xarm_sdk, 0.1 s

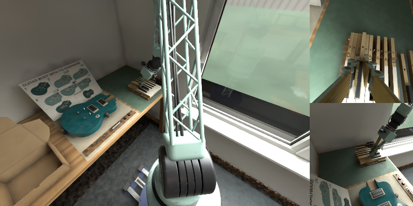R 638 -476 937, 54 -1 -84, -1 -100 1, 9. Base. Camera 28 145 1577, 42 -56 -72, -80 -60 0
arm.set_servo_cartesian([637.7, -475.6, 937.1, 179.5, -32.6, -0.5])
arm.set_gripper_position(44)
base.move(0.0, 0.0, 0.0)

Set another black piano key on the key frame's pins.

arm.set_servo_cartesian([637.7, -475.6, 931.1, 179.5, -32.6, -0.5])
arm.set_gripper_position(2)
